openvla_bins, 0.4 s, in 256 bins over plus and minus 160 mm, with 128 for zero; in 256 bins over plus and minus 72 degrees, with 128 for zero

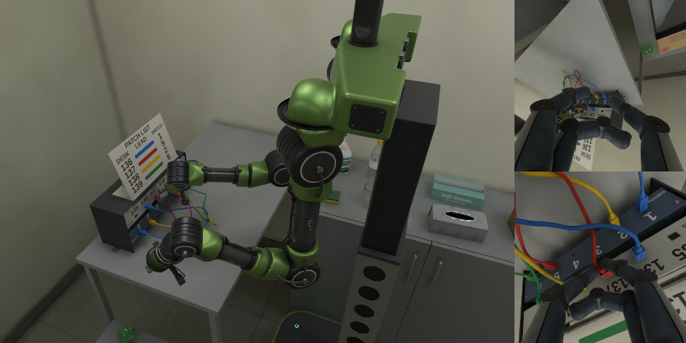R -351 93 1465, -63 43 64, -65 16 -74, 0, tips 0 -11 145, 12 10 147, -12 -22 97. L -254 249 1107, -13 27 95, -83 50 -25, 4, tips 0 21 145, 12 -23 147, -12 22 97. Base. Camera 1998, 0 -80 -60

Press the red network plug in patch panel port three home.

121 126 130 128 128 128 0 128 128 128 128 128 128 128 128 128 128 128 128 128 128 128 9 128 128 128 128 128 128 128 128 128 128 128 128
